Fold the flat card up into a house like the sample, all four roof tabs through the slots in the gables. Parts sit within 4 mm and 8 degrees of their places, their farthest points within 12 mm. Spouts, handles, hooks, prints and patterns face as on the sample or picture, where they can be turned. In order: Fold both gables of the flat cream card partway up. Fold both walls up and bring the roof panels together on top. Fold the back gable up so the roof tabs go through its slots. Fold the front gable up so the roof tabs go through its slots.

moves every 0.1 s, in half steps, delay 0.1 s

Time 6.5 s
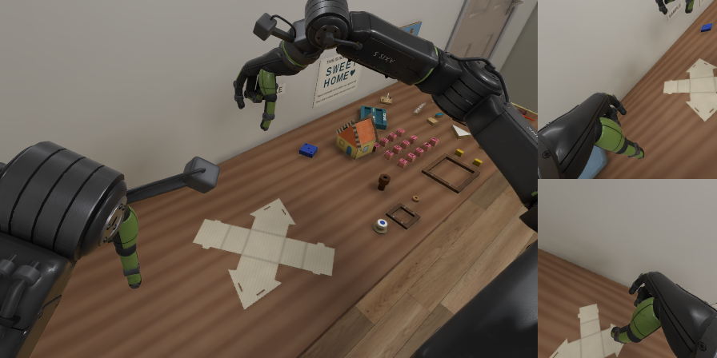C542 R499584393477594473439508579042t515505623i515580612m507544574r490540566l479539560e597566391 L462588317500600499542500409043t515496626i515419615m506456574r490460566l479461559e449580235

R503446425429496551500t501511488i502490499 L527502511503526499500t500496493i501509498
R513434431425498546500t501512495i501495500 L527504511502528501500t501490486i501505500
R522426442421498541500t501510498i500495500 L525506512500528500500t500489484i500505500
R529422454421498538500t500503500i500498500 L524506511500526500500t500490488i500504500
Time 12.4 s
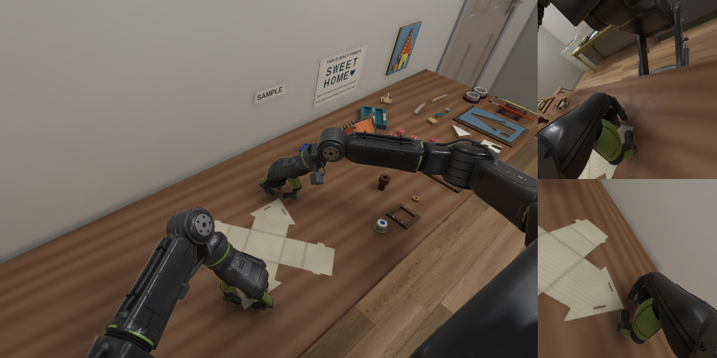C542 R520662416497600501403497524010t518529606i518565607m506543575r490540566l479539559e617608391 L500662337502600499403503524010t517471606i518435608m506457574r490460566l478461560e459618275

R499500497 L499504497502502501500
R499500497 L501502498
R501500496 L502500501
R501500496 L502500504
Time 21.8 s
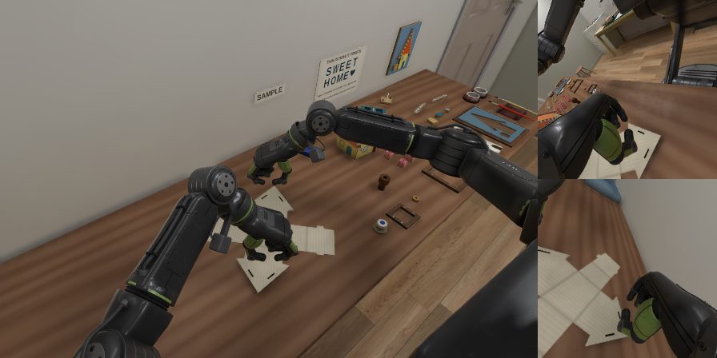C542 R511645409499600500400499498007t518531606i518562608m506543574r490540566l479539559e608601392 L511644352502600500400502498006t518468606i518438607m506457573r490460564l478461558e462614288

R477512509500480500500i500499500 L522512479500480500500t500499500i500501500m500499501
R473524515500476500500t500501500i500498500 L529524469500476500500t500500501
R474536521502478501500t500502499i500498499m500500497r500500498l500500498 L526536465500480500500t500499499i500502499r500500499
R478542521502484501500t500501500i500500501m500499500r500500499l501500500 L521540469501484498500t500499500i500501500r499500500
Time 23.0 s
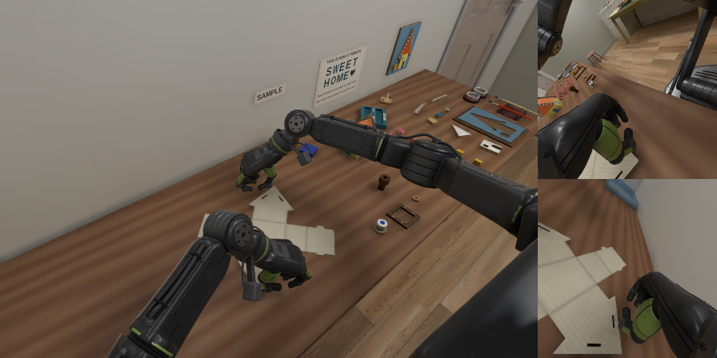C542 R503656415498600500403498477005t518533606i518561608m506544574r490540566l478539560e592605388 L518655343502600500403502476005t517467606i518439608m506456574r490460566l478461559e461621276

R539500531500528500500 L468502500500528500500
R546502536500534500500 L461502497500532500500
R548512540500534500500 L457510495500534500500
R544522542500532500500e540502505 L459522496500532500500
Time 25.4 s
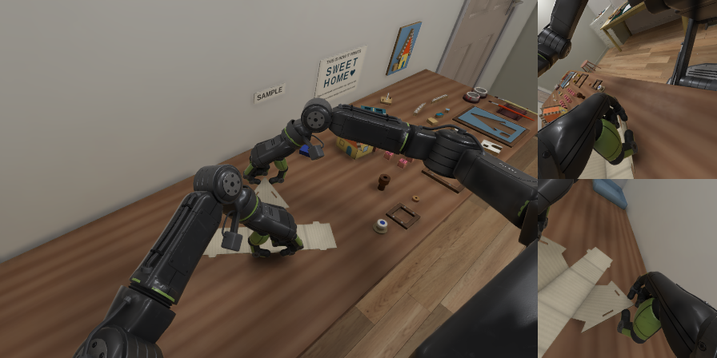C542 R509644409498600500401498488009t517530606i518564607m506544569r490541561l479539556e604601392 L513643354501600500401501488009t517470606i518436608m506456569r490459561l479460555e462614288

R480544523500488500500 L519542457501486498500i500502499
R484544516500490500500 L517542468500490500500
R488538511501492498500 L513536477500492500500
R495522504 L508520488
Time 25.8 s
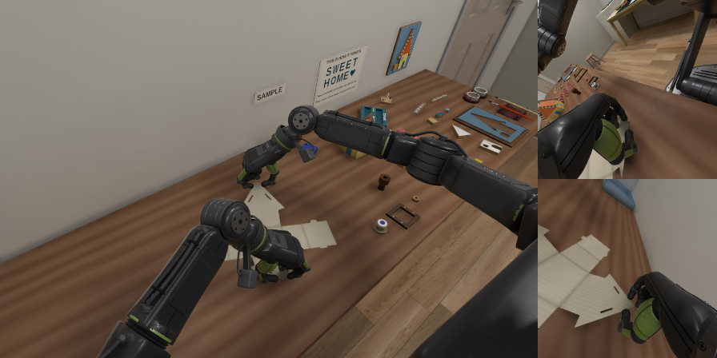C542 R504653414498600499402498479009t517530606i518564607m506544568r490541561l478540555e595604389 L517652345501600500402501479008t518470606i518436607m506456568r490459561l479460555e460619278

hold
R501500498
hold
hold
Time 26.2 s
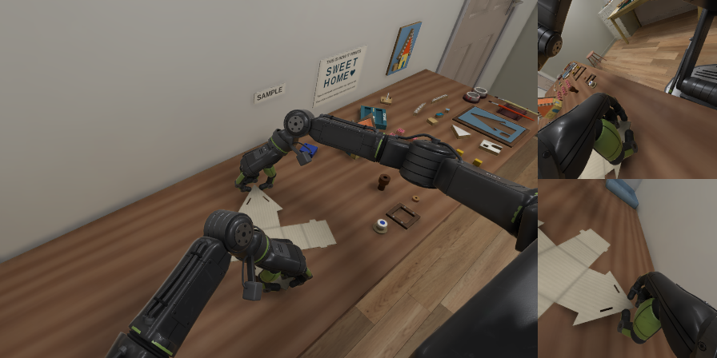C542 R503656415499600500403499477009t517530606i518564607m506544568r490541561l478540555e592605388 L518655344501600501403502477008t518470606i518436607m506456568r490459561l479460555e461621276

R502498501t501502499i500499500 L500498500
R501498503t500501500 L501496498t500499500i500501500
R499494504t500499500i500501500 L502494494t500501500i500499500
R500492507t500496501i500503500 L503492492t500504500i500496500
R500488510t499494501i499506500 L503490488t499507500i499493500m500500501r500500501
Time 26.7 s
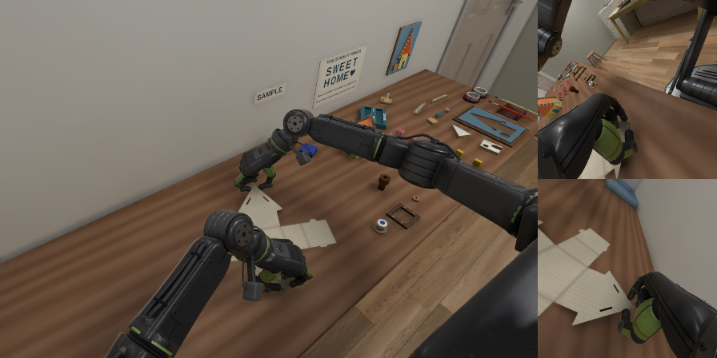C542 R503656415499600500403499477009t517530606i518564607m506544568r490541561l478540555e591605387 L518655343501600501403502477008t518470606i518437607m506456568r490459561l479460555e460621276

R499482509t499492500i499507500m500500503r500500502l500500502 L505486486t499508502i499492500m500500503r500500502l500500502
R498476513m500500504r500499503l501499503 L504478483t499506500m500500504r500501503
R503474514t500497499m500500505 L498472482m500500504r500501503
R526482501r500500502l500499502e534492511 L473482496m500500503r500500502l500500502
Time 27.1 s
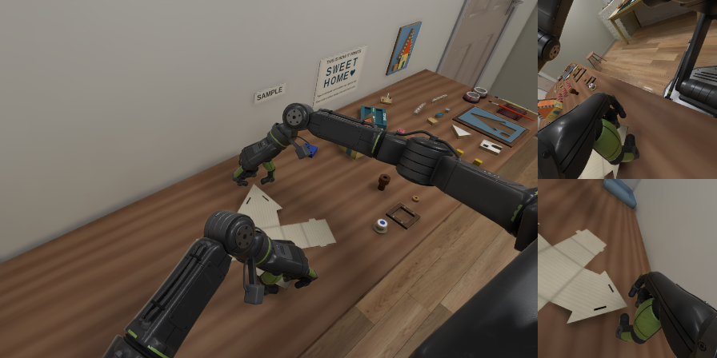C542 R502653418499600500403499477021t516522607i517572607m506544570r490541563l478540557e589603387 L519652341501600501403502477021t517478607i517428607m506456571r490459563l478460557e459620274

R553492485501500503500m500500502r500500502l500500502e575506522 L450494517r500500502
R568498474e593514520 L438498531499500497500
R574500466 L429500537m500500501l500501501
R577500458r500500501 L425500539
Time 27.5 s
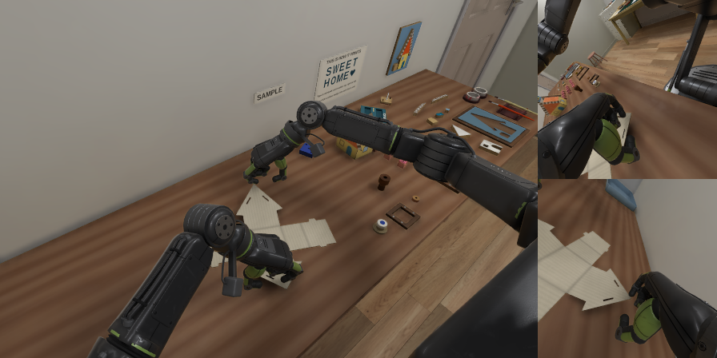C542 R512651416497600500403498477022t517521606i517572607m506544574r490540565l479539559e603603391 L509650343503600501403503477022t517479606i517427607m506456574r490460566l478460558e458617273

R577500453499500502500 L426500542l501501501
R578502449498500503500 L426502542
R578508442 L427508540501500498500
R574516437497500501500e585500485 L433514539
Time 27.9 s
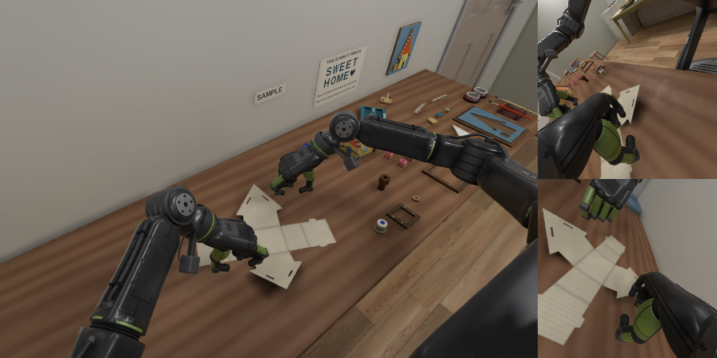C542 R529651406496600500403496477022t517521606i517572607m506544574r490540566l479539559e625605391 L493650352504600500403504477022t517479606i517427607m506456574r490460566l479461560e458615278

R568522435498500503500e580496482 L438522535
R559526438 L447526532502500501500
R551526443 L455526527501500498500
R541524450499500502500 L464524521
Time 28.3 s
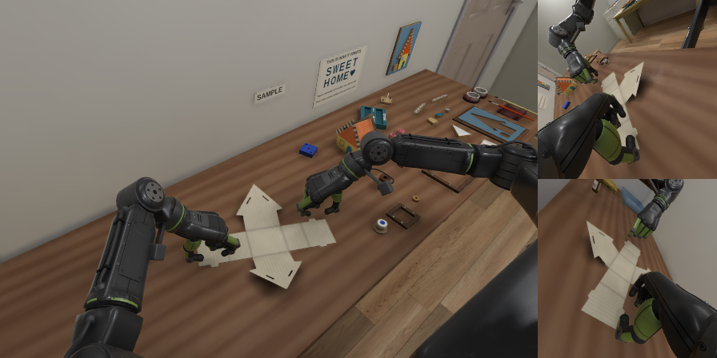C542 R544656392494600499403494478022t517521606i517572607m506544574r490540566l479539559e643605387 L479655360506600501403506477022t517479606i517427607m506456574r490460566l479461560e460613285

R530518463 L475518515
R516510477 L488510507502500501500
hold
hold
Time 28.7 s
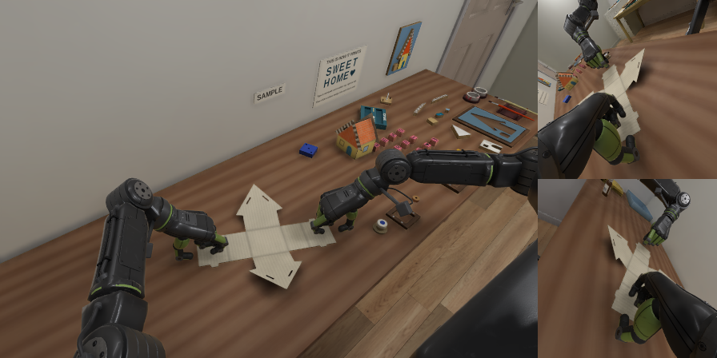C542 R551660384493600499403493478022t517521606i517572607m506544574r490540566l479539559e650606383 L474659364507600501403507477022t517479606i517427607m506456574r490460566l479461560e462613290

hold
hold
Lm499505494
Lm499502492
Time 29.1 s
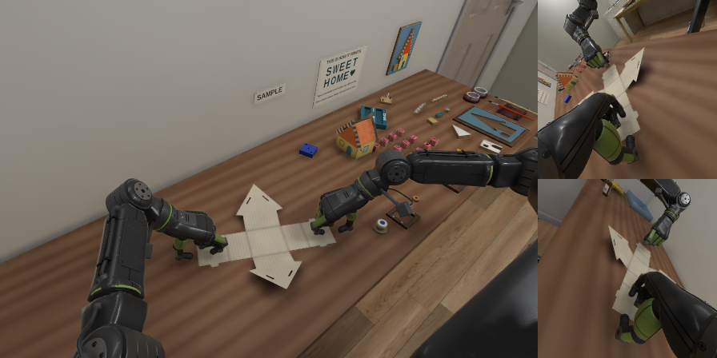C542 R550661384493600499403493478022t517521606i517572607m506544574r490540566l479539559e650606383 L474660364507600502403507477022t517479606i517427607m506456574r490460566l479461560e462613290

Lm499502492
Lm500500495
Lm500501497
hold
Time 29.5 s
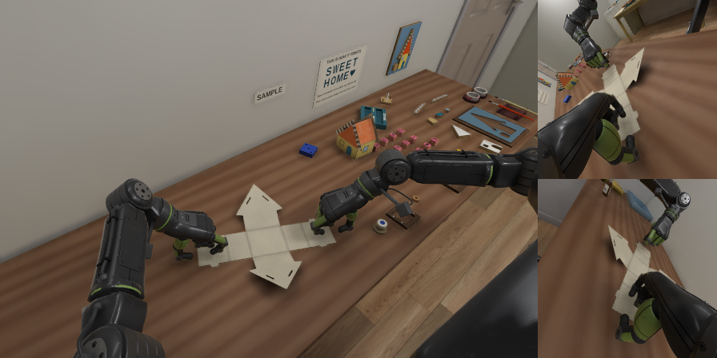C542 R550660384493600499403493478022t517521606i517572607m506544574r490540566l479539559e650606384 L474660364507600502403507477021t517479606i517427607m505459565r490460566l479461560e462613290

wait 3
R501504498499498502500 L499504502
R503516499 L497514508
R503522499 L499520509500498500500
R501518498 L499516504
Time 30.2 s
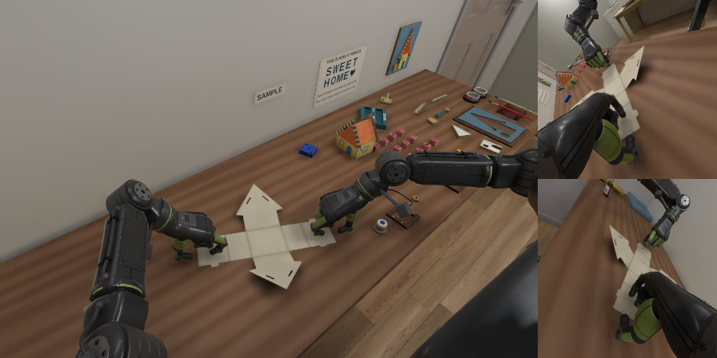C542 R551662384493600498403492477022t517521606i517572607m506544574r490540566l479539559e650606383 L473661365507600502403507477021t517479606i517427607m505460564r490460566l479461560e463613291

R499512497
R499506497 L502502497
R498504496 L504502498
R497504498t500500501 L503502499
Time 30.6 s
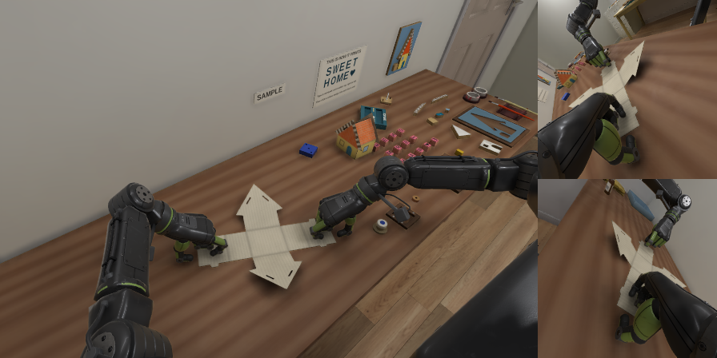C542 R551665384493600498403492477022t516521606i517572607m506544574r490540566l479539559e650608383 L473664365507600502403507477021t517479606i517427607m505460564r490460566l479461560e464614292

R495502497 L504500501
R493502496 L507500500
R492502494t500500501 L509500501
R491502496 L511502502
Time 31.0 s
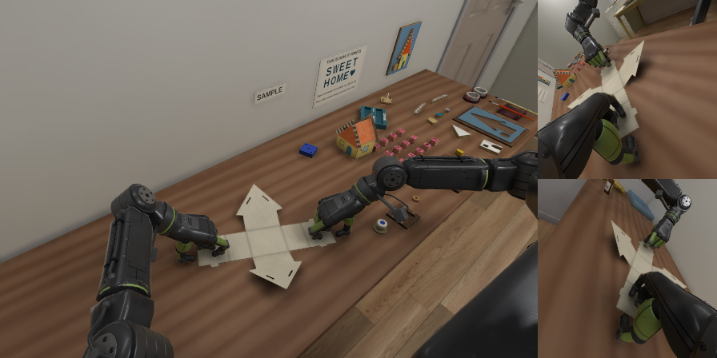C542 R550665384493600498403493477022t516521606i517572607m506544574r490540566l479539559e649608383 L474664366507600501403507476021t517479606i517427607m505460564r490460566l479461560e464615292

R491500496 L510500500
R493500496 L508500498
hold
hold
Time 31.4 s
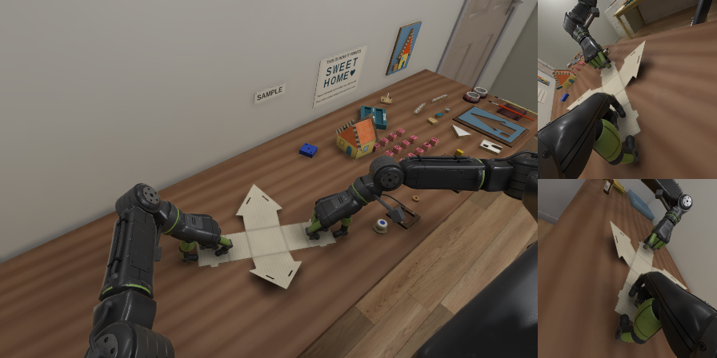C542 R548665384493600498403493477022t516521607i517572607m506544574r490540566l479539559e648608384 L476664366506600502403507476021t516480606i517427607m505460564r490460566l479461560e464615292

R498498496 L503498499501502498500
R496494495 L506492499
R495482497 L506482499t500499500
R493472496 L507472500
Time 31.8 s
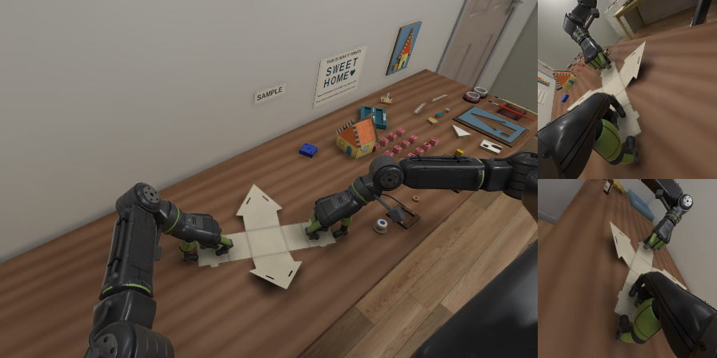C542 R548664383493600498403493477023t517520607i517572607m506544574r490540566l479539559e648608384 L476664366507600502403507477022t517481607i517427607m505460564r490460566l479461560e464615292

R491468496t500502499 L512468501
R491468496 L512470501
R492478494t500503498 L509480501
Rt500504498
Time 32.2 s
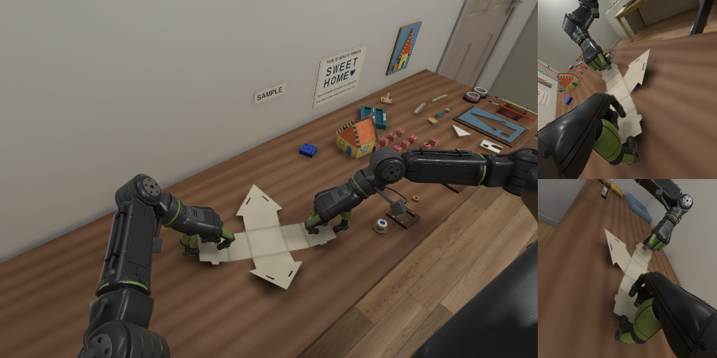C542 R546658383493600498403493477024t517519608i517572607m506544574r490540566l479539559e647607385 L477658366507600502403507477022t517481607i517427607m505460564r490460566l479461560e463614291

R499506497 L501506498
R504518501 L497518498
R506522499t500504499 L495522497
R506518499 L497520498
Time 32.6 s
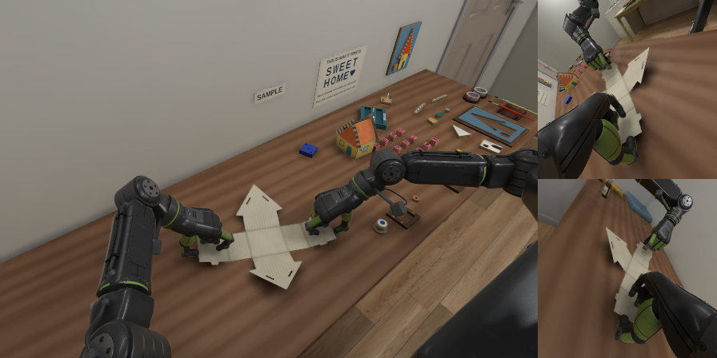C542 R547661383493600498403493477023t517520606i517572607m506544574r490540566l479539559e647607384 L477660366507600502403507477022t517480607i517427607m505460564r490460566l479461560e464614292

R507512500t500504499 L495512497
R510506500 L492506497
R507506500t499503499 L492506497
R503508499499500497500t500499500 L497508498499500502500
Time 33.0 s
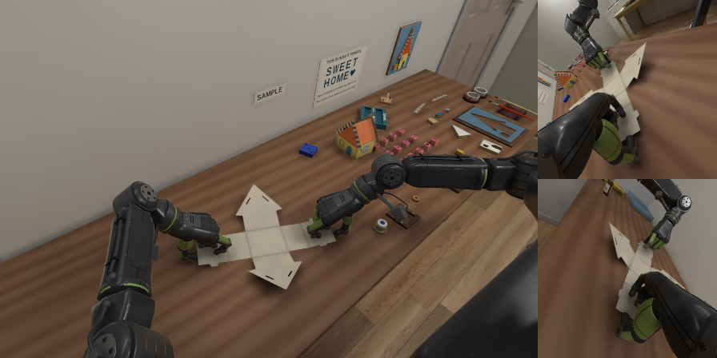C542 R549664384493600498403492477019t517524606i517572607m506544574r490540566l479539559e649608383 L475663366507600502403507477021t517479606i517427607m505460564r490460566l479461560e464615292

R497506498t500498501 L504506498
R493500496t500497501 L507500500
R493498496 L507498500
R492498497 L508498498
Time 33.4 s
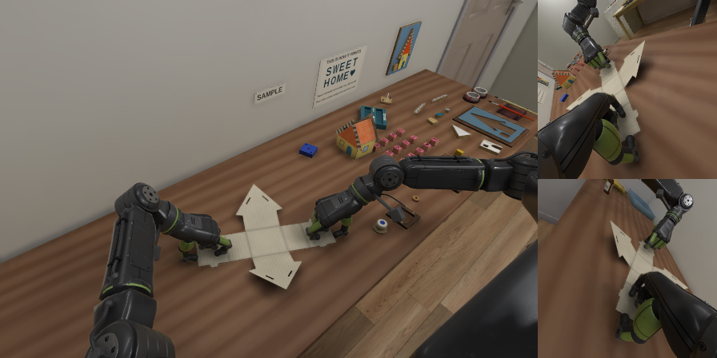C542 R548665383494600498403494477021t517522606i517572607m506544574r490540566l479539559e648609384 L476664366506600501403506477020t517479606i517427607m505460564r490460566l479461560e465615292

R494496498 L507496500
R495492497 L506494499
R495484497 L507486500
R495476497 L507476500
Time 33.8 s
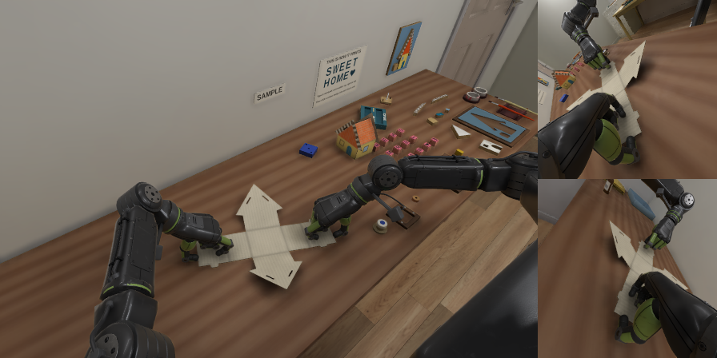C542 R548664383494600498403494477023t517520607i517572607m506544574r490540566l479539559e647609384 L476664366506600501403506477022t517480607i517427607m505460564r490460566l479461560e465615292

R492466497t499502499 L509466501501500498500
R489460495501500503500t499503499 L512462501
R492472494 L509472501501500498500
Rt500503499
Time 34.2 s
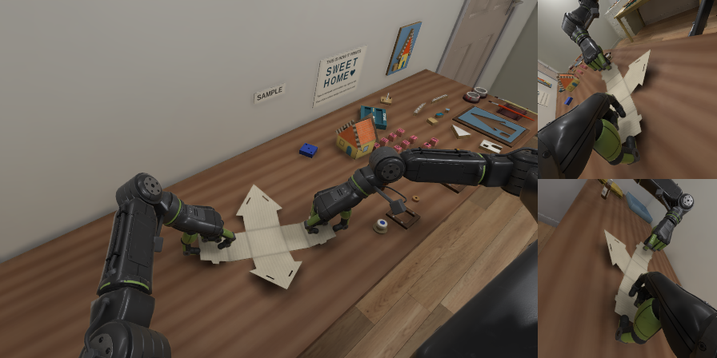C542 R546658383493600498403493477023t516520607i517572607m506544574r490540566l479539559e647607385 L478657367507600502403507477021t517480607i517427607m505460564r490460566l479461560e464614292

hold
hold
hold
R492482497t501502499 L508482498
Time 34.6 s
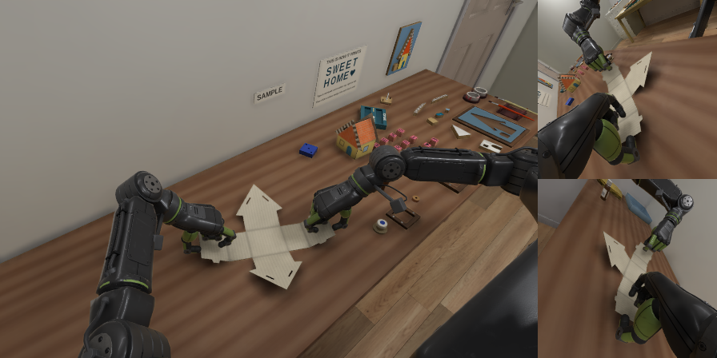C542 R546657383493600498403493477022t516521606i517572607m506544574r490540566l479539559e647607385 L478657367507600502403507477021t517480607i517427607m505460564r490460566l479461560e464613292

R485464494 L516464501499500502500
R472450491 L527452504499500509500e493478507
R462442489499500497500 L534448506498500513500e494472513
R445438485501500496500t500501500 L533456505497500515500
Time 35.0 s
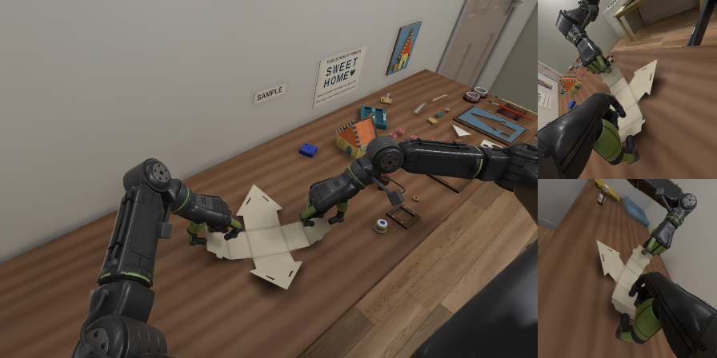C542 R541649382493600498403493477021t517522605i517572607m506544574r490540566l479539559e643606387 L482649368503600501403503477021t517479606i517427607m505460564r490460566l479461560e463611292

R430440482501500496500t500500501 L527470504495500514500
R420452479501500503500e416488520 L514484500498500511500
R418464478499500512500 L504492501
R444478483494500523500t500499500 L501498498500500500500
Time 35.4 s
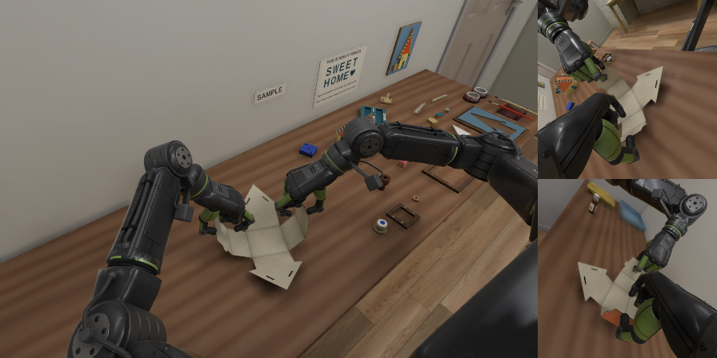C542 R525638378493600498403493477021t517522606i517572607m506544574r490540566l479539559e627603392 L486644369493600499403493477021t517479606i517427607m505460564r490460566l479461560e462607295

R477488491492500533500
R497494498492500536500
R501494498492500536500
R501496498490500537500
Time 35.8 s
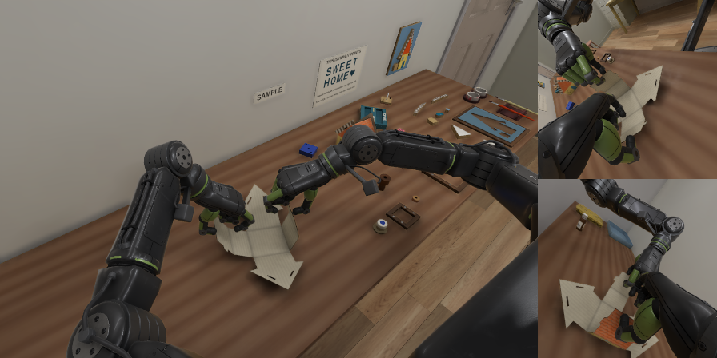C542 R519635377470595493408469478022t517521606i517572607m506544574r490540566l479539559e628608390 L487643369494600499403494477021t517479606i517427607m505460564r490460566l479461560e462607295

R498498496490500537500
R497500498492500536500
R497500498492500536500
R497500498491500535500
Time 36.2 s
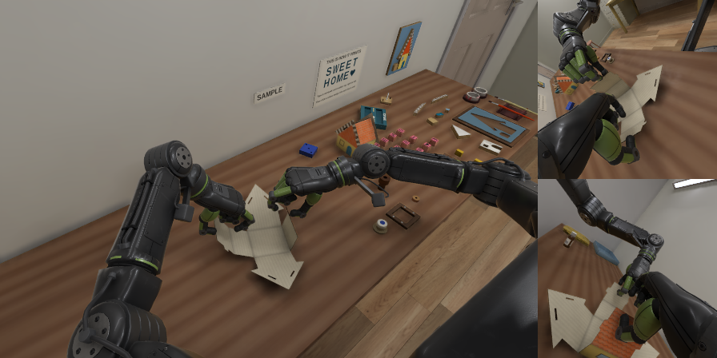C542 R517635376445583487420444480022t517521606i517572607m506544574r490540566l479539559e636616385 L486644369494600499403494477021t517479606i517427607m505460564r490460566l479461560e462607295

R495500497489502534500
R494500501484510530500
R494502501479514524500
R492502502475518512500
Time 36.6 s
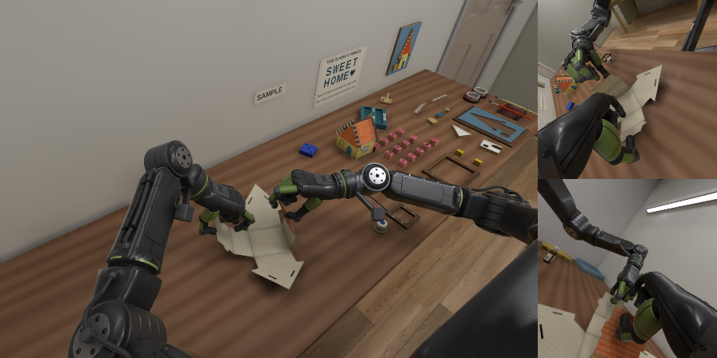C542 R516634376426565482435424492022t517521606i517572607m506544574r490540566l479539559e639628376 L486644369494600499403494477021t517479606i517427607m505460564r490460566l479461560e462607295

R491502503473520504500
R491502503473522501500
R492502502472522498500
R494500501472522498500e503410563
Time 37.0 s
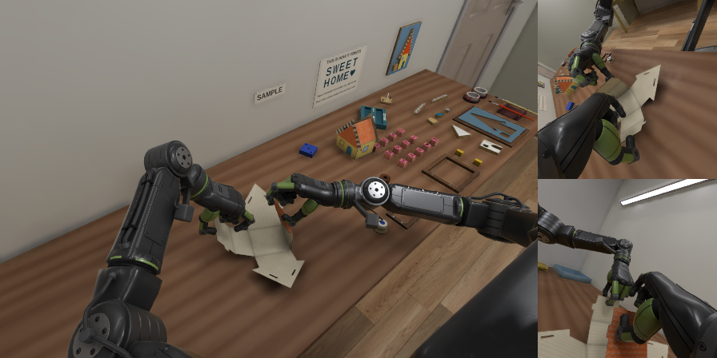C542 R513635377421559481438423518022t517521606i517572607m506544574r490540566l479539559e640631373 L486644369494600499403494477021t517479606i517427607m505460564r490460566l479461560e462607295

R498500503472524498500e495412557
R498502506474526499500
R498506503475526498500
R498506503476526500500
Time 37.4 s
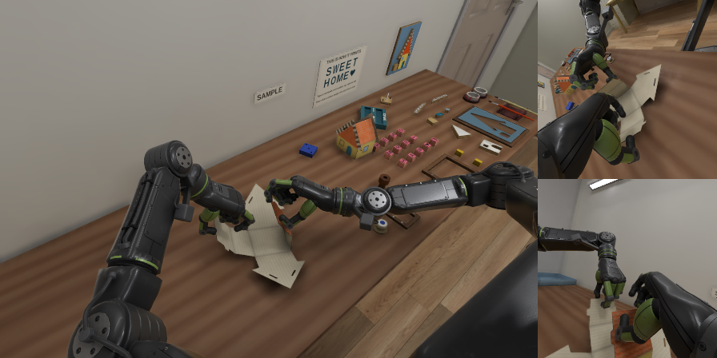C542 R512636378419556484444430544022t517521606i517572607m506544574r490540566l479539559e639616384 L486644369494600499403494477021t517479606i517427607m505460564r490460566l479461560e463607295

R496504502476526503500
R497504501478528504500
R498502499479530505500
R500502500479530505500
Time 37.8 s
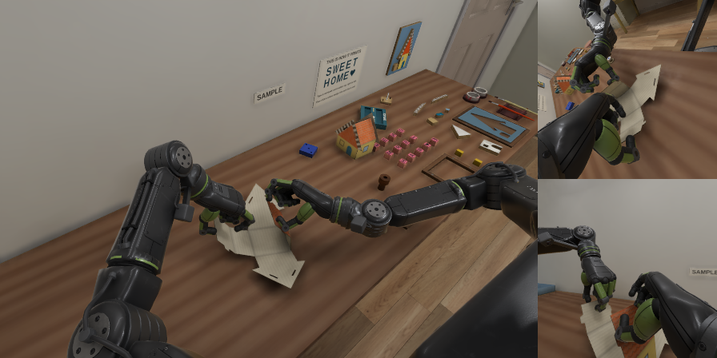C542 R512637380415552492457439567022t517521606i517572607m506544574r490540566l479539559e636616384 L486644369494600499403494477021t517479606i517427607m505460564r490460566l479461560e463607295

R502502501479528505500
R508508503478528504500
R515516506478528504500
R526530508475522505500 L501496498
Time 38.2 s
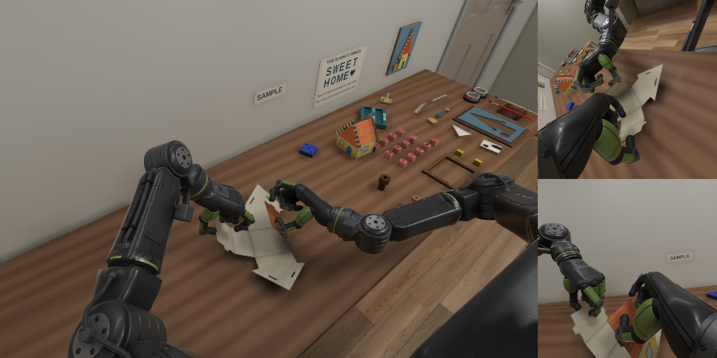C542 R513639381412548502475451584022t517521606i517572607m506544574r490540566l479539559e633622382 L486644369494600499403494477021t517479606i517427607m505460564r490460566l479461560e463607295

R532540510473514504500 L506494499
R528540509474504502500 L519482503501500498500
R520534506477496501500 L539472507502500494500
R511520502488496499500 L560466512503500485500
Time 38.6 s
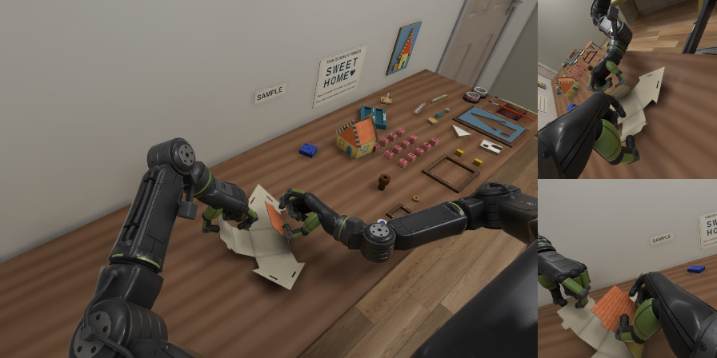C542 R518647383412547500483468593022t517521606i517572607m506544574r490540566l479539559e637626379 L489641369495600499403495477021t517479606i517427607m505460564r490460566l479461560e463607295

R501506498497500498500 L572466515506500477500
R497500498501500496500 L559476513506500470500
L535488505506500466500
R498496499502500497500 L516492501508500464500
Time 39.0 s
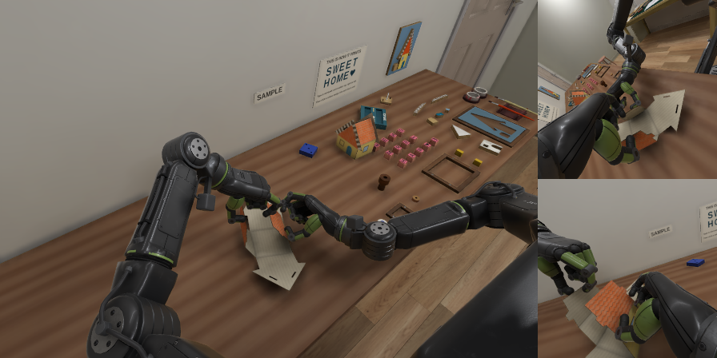C542 R519649383412548498482472594022t517521606i517572607m506544574r490540566l479539559e638625379 L503635372514599503404514477021t517479606i517427607m505460564r490460566l479461560e466609298

L506494499510500463500
R499498497 L507498500510500463500
L516502501508500467500
R499498497499500497500 L539510507504500476500e517526500
